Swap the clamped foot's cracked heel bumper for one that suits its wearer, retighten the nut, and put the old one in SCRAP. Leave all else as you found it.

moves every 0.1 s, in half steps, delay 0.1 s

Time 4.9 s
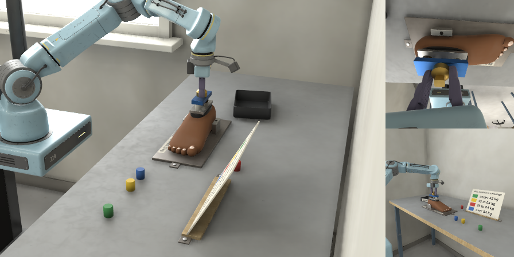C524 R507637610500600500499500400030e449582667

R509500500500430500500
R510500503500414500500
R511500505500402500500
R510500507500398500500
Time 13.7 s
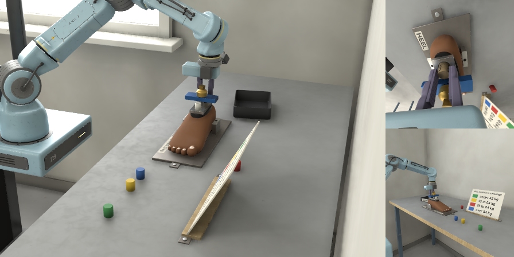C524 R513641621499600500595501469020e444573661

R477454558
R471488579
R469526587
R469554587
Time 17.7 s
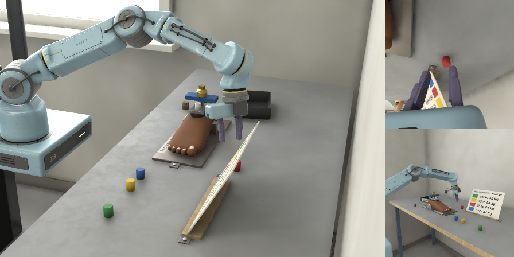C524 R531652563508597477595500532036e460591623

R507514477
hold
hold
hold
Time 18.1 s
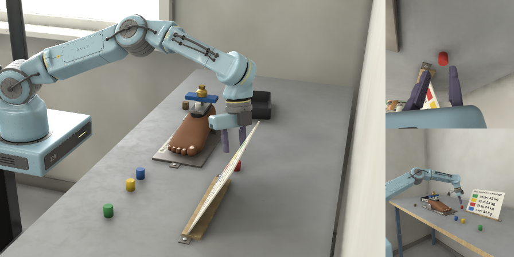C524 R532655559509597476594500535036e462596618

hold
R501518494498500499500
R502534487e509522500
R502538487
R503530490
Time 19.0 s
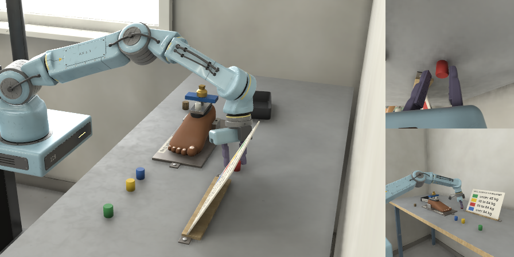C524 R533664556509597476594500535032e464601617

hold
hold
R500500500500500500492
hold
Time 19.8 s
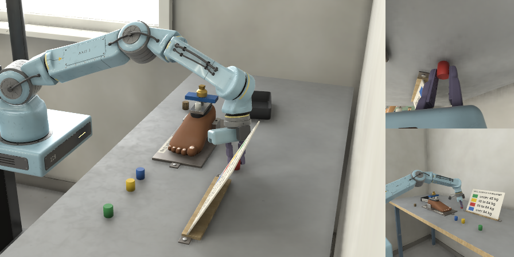C524 R531660556509597476594500534020e462597619

R483434556500516500500
R480438571502520501500
R477438580502524501500
R477440585502526501500
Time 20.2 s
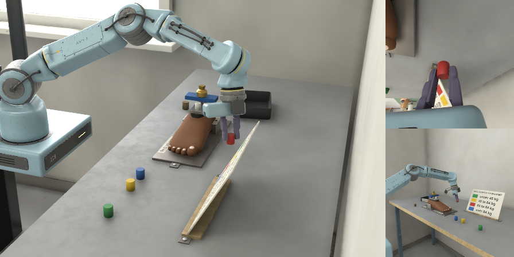C524 R527646569506597475598499522020e458586632

R476442587502526501500
R475442584501526503500
R477440585499526502500
R476440587500526500500
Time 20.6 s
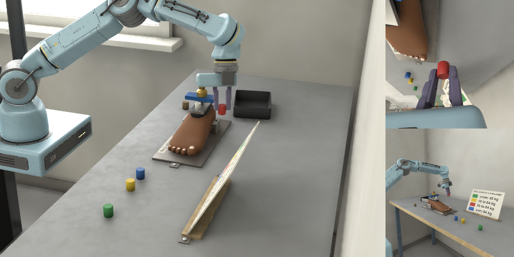C524 R522635585502597475600500505020e453579642

R476446587500526500500e474480561
R475460588499526502500e476488564
R475478597499528502500
R474502590499528502500
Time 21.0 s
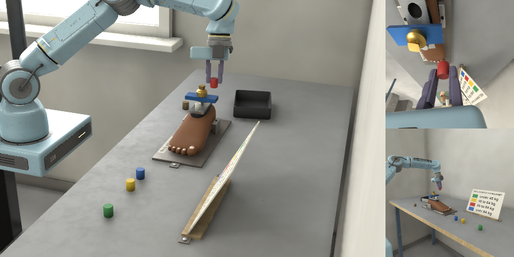C524 R517624604497597475599500485020e447574656

R479524577499524502500
R488548546500514500500
R495562515
R499560502
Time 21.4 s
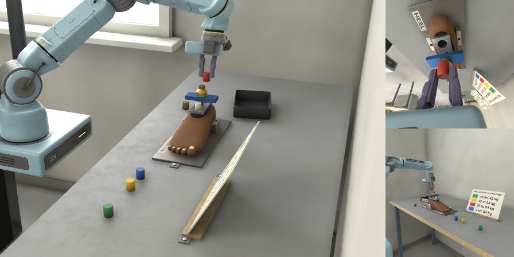C524 R513628620492596475595500469020e443575668

R500548500500500500500
R501528498
hold
hold
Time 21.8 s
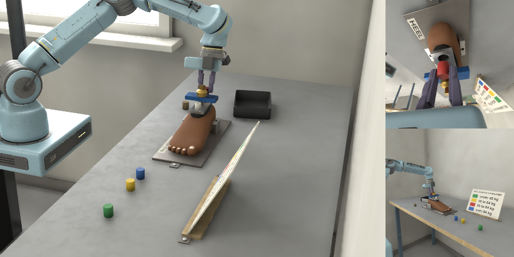C524 R513639620492597475595500468020e445578670

hold
hold
R496510498
R496520496
R497522496
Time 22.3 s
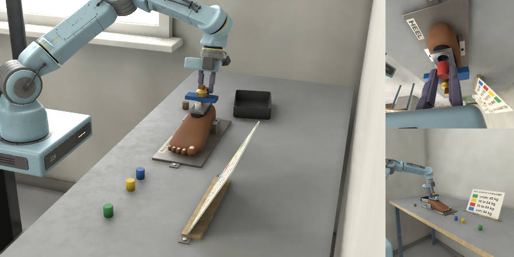C524 R512639620492597475595500468020e445579670

R499518497
R500516500
R500514500
R500510500
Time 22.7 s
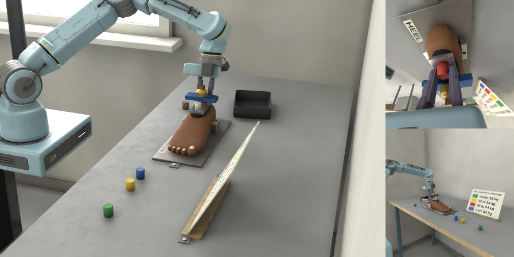C524 R512644620492597475595500468020e446580671

hold
hold
R500502500502500501522
R503498499
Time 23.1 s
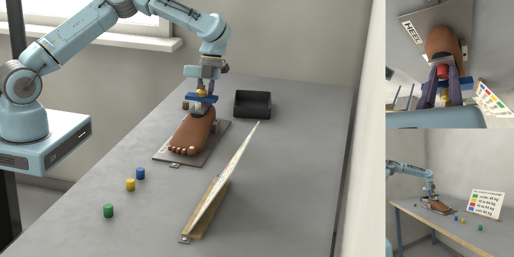C524 R512644620492597475595500468020e446580671

R507484499513502497500
R509466500524500492500
R508456493533500488500
R505460489533498488500
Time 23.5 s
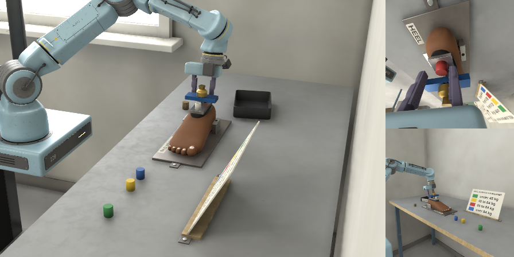C524 R513641619494599484595501468042e446577666

R497476471522488493500
R489492461507472499500
R491500478500442500500e493484474
R496502500500414500500e488480480
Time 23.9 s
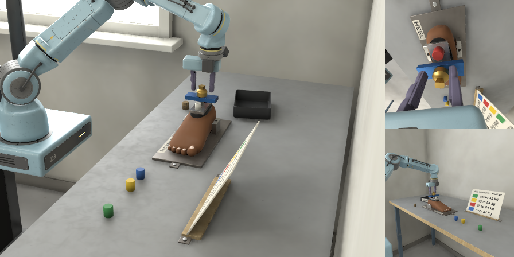C524 R513635614500600500598500478042e444571655

R496502516500400500500
R495500515500400500500
R492500516500398500500
R488500514500398500500
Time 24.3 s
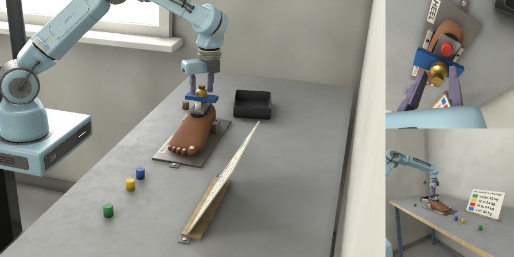C524 R512636616500600500589500546042e441566650

R488502510500406500500
R487506507498422499500
R494518504500454500500
R497526501500482500487e505506503
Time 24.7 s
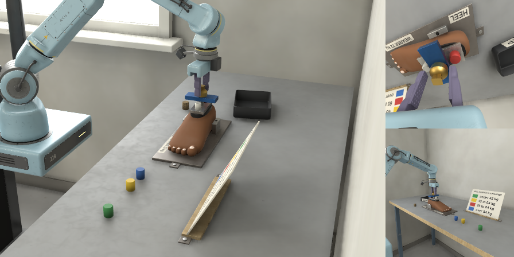C524 R509637618500600500535500594042e437561644

R500522496
R497508496
hold
R500500500500500500493
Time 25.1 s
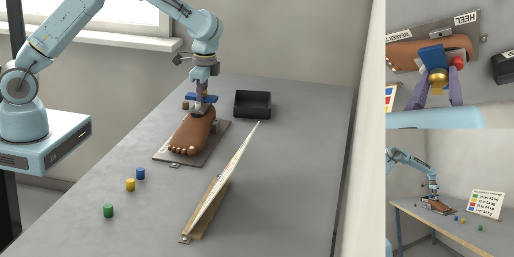C524 R509640618500600500531500595034e437562645

hold
hold
R500500500500502500504
hold
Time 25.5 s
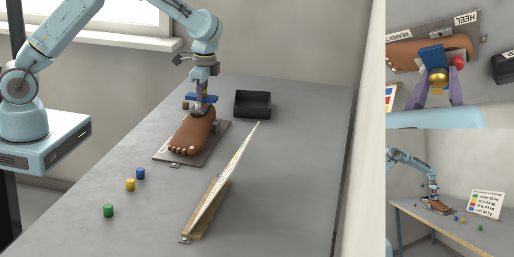C524 R509640618500600500531500595034e437562645

hold
R500496500
R500494500500498500500
R497494501500486500500
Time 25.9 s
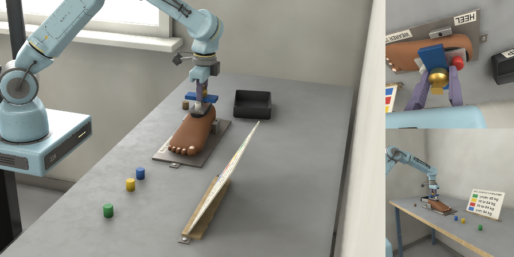C524 R509640618500600500532500595034e437562645

R495496502500470500500
R493496501500454500500
R491496500500442500500
R489496499500432500500
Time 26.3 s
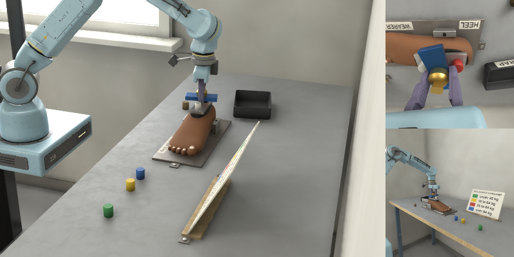C524 R508640618500600500506500600034e436560643

R487496498501426498500
R488496496500424500500
R489496495500424500500
R489496495500426500500
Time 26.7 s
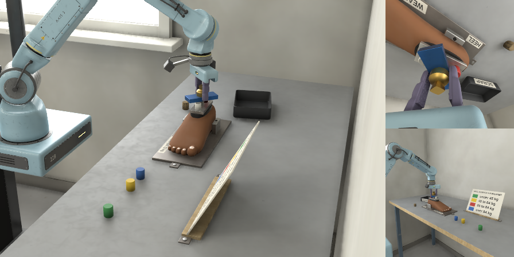C524 R506640617499600500452500588034e434558638

R490496493501426498500e490492484
R493496492500430500500e492494485
R495496493500438500500
R496498494501452498500
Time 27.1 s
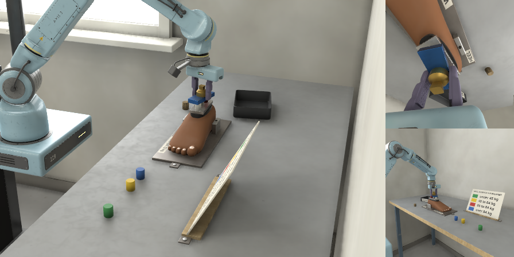C524 R504640616499600500414499551034e432556633

R498500495501468498500
R499500497500484500500
hold
hold
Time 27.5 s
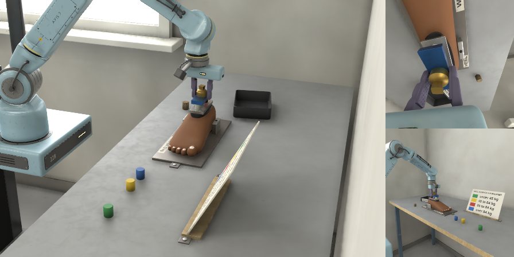C524 R503640615500600500405500531034e431556630

R499500502500500500510
R497498501
R497494501
R498490499500498500500
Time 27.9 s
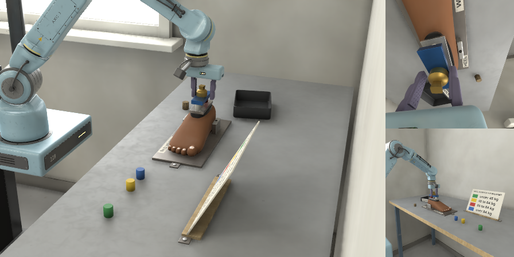C524 R503640615500600500405500531044e431556630

R498486499500490500500
R499484497500480500500
R500492496500474500500
R503500495500474500460
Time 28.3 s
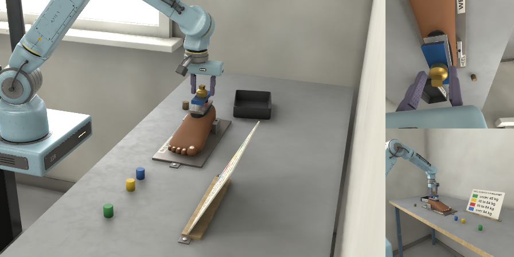C524 R503637615500600500402500521044e430555630

R504502497500484500460
R503502499500494500460
R503500499500500500467
R500500500
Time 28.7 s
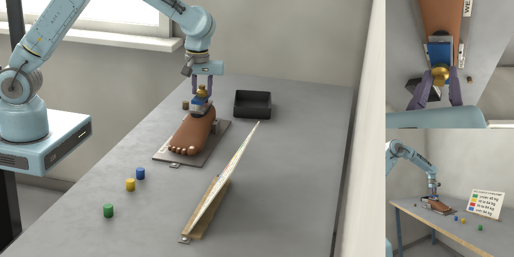C524 R504637614500600500401500511031e430555628

hold
hold
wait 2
R501500503500524500500
R502500505500550500500
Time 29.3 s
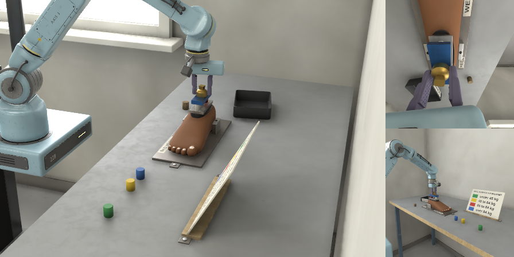C524 R504637614500600500401500512031e430555628

R503500508500572500500
R506500510500586500500
R508500511500598500500e511508537
R511500510499606502500
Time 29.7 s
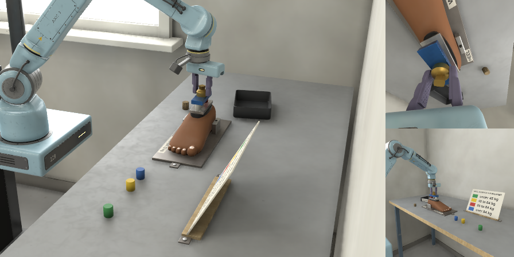C524 R504637616500600500418500557031e431556632

R512502506499608502500
R513502505500608500500
R513502502500608500500
R514502498502608501500
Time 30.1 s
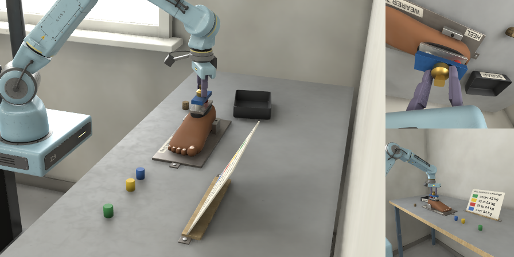C524 R507637618500600500485500599031e434558640

R513502496502608501500e520522535
R513502493502610501500
R509502491500608500500
R508502488500608500500
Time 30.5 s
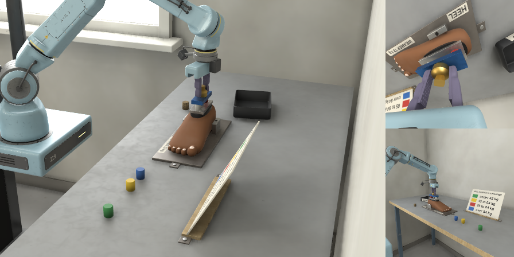C524 R510637617500600500561500579031e438563647

R506502488502608501500
R503502486502608501500
R500502487500608500500e519530532
R497502487500606500500e519532534
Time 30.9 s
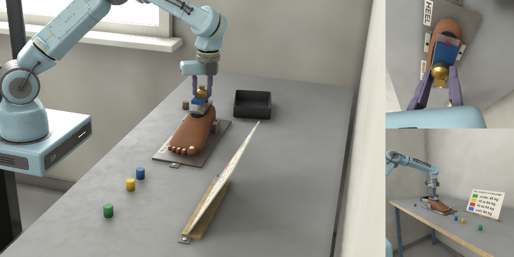C524 R511637614500600500600500509031e442568653

R496502487500608500500e519532532
R493502487500610500500e518532531
R489502490500606500500e516530531
R488502492500606500500e515534532
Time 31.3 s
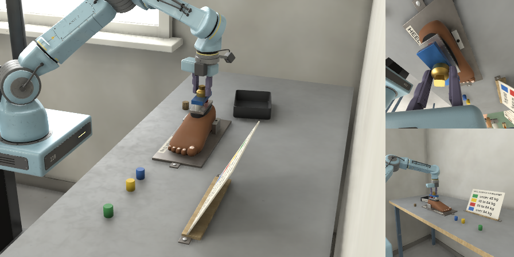C524 R510637611500600500576500435031e446574660

R489502495500592500500e514532530
R491502495500578500500e512530524
R490502497500564500500
R491502500500550500500
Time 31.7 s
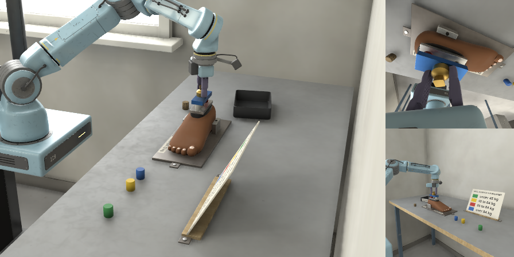C524 R508637610500600500519500402032e449581665

R496502500500528500500
hold
hold
R499502497500500500511
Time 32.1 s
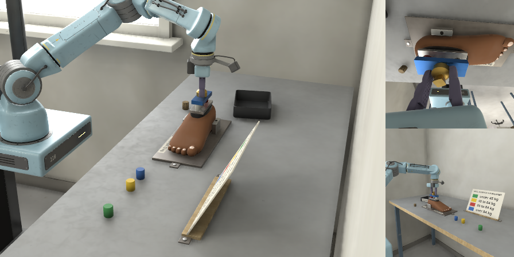C524 R507637610500600500496500400031e450583667

R499498497
R499480497
R500462500
R495448515501498494500
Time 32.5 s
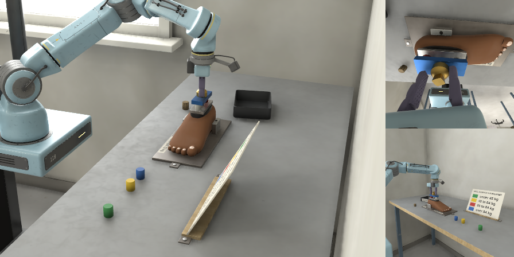C524 R507636609500600500496500400042e449582667

R488446537503494486500
R479462559503492477500
R475486572504490471494
R474514579505488469500e434484581
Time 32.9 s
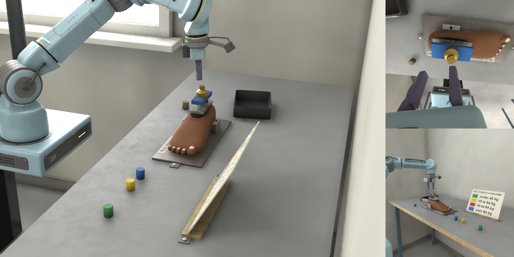C524 R505626616510599502500502400042e440574672

R475538577503490468500
R476558573502490470500
R475564571503490472500
R476566569503490472500
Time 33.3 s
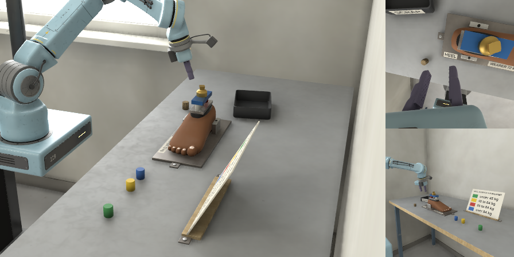C524 R498635635535593507510504401036e425574692

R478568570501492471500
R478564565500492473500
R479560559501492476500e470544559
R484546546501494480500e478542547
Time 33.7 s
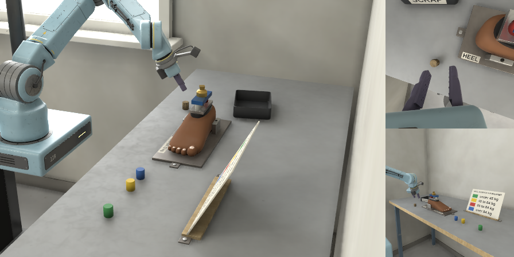C524 R494648648551586510516502401036e418579702

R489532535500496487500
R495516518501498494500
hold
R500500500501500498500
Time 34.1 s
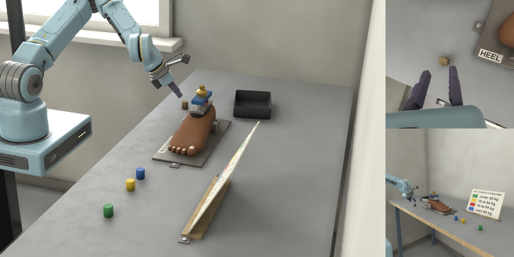C524 R491655655559580512519500402036e414586710

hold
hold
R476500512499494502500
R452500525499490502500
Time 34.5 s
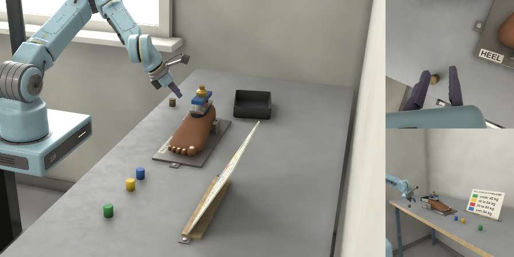C524 R491655655560579512519500402036e414586710

R446500527499490502500
R458502521499492502500
R476502512
R491502504
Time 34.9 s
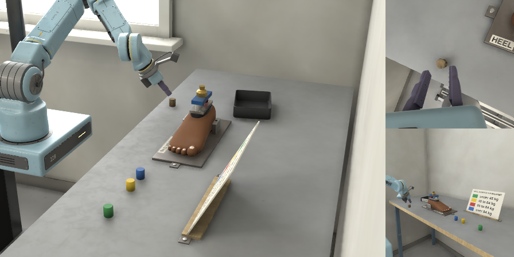C524 R482655660558580515526500403036e406582712

hold
R500500500
R502502501502500501497
R510516503
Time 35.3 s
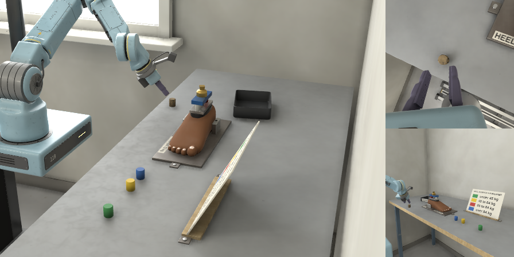C524 R480655661558580516526500404035e405582712

R520530505
R523534507
R521532506
R515524505
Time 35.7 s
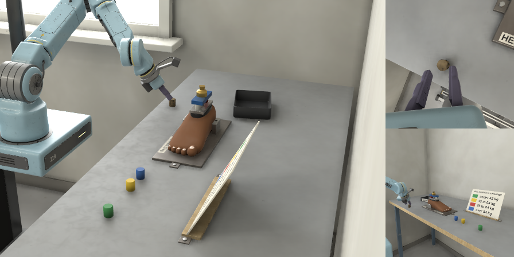C524 R484660662557580516526500404033e409586713

R511514505500500500482
R504506504
R500502504
R498500504
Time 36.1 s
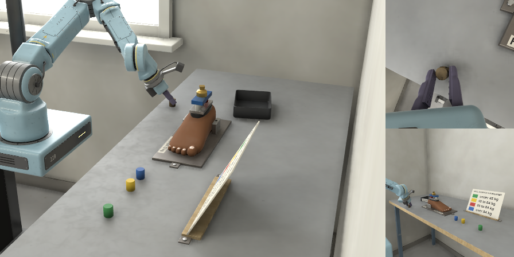C524 R486664663557580516526500404021e411590715

hold
R500500500500500500492
hold
R500496500
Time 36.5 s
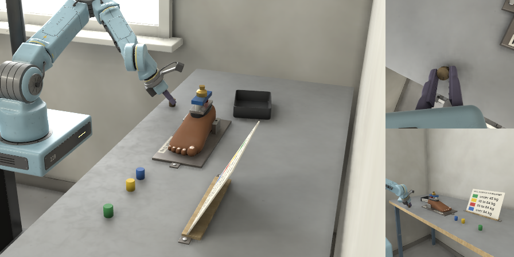C524 R486664664557580516526500404020e411590715

R505470498e491484495
R517446497
R545446496501502498500
R578462492501504498500
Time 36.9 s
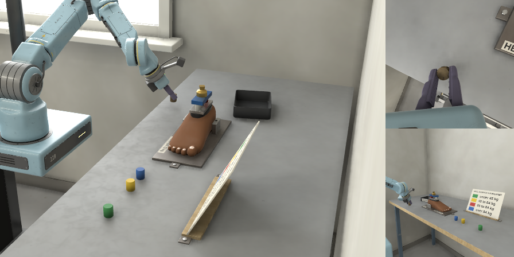C524 R489657663558580516526500404020e411585712

R601478491501506498500
R608486490500506496500e565536482
R611488489500506496500e569542479
R609492488500506496500e569542474
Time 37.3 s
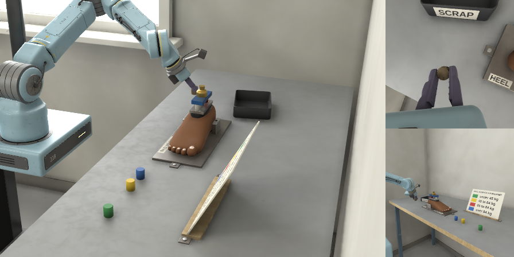C524 R511652661560579514522500402020e424591707

R609492488502506496500e567540469
R611492489502506496500e568542463
R609490488502506496500e566542459
R604490490501506494500
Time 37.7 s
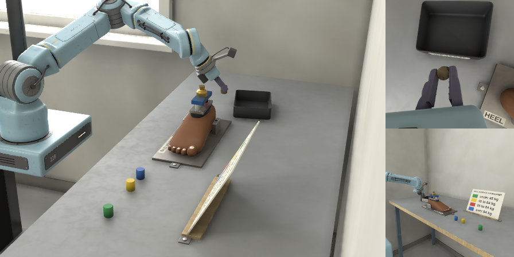C524 R532650659562578511518500402020e436598702

R582494492500504496500
R561496495501504498500
R530498497501502498500
R509500500
